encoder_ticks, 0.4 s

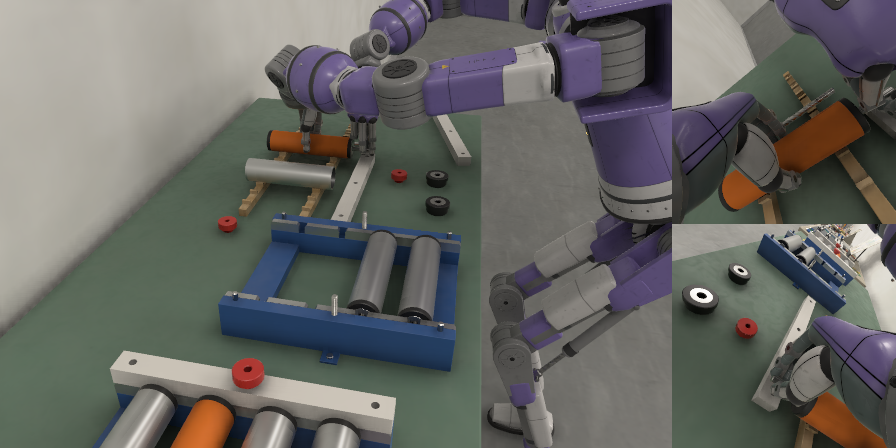R joints 123 39 -109 100 -64 43 133, 476 -39 845, 0 0 -100, -4 100 0, 5, tips 16 34 125, 25 54 126, 6 54 125, -10 43 56. L joints 107 9 -76 48 104 -68 -61, 609 -44 846, 1 0 -100, 3 100 0, 42, tips 15 -17 125, 21 -74 125, 4 -74 125, -13 -74 121. Torso joints 365. Base. Camera 303 1131 1345, 18 -84 -51, -98 -21 1
3447,2493,811,3187,1318,2542,3564,5,16,34,125,25,54,126,6,54,125,-10,43,56,3260,2153,1179,2598,3227,1276,1354,42,15,-17,125,21,-74,125,4,-74,125,-13,-74,121,365,0,0,2048

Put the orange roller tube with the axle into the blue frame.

3445,2487,814,3176,1321,2545,3559,0,17,51,119,22,44,122,6,49,122,-10,43,56,3260,2153,1179,2598,3228,1275,1353,27,14,-42,119,21,-62,123,4,-68,123,-12,-71,120,365,0,0,2048
